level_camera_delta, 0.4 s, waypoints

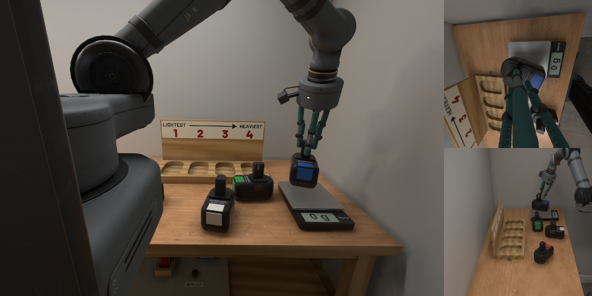R 259 171 587, 9 94 31, 68 17 -72, 33. Base. Camera 363, 1 30 95, 100 -2 0

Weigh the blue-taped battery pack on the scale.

R521530498501501498468 B500500500
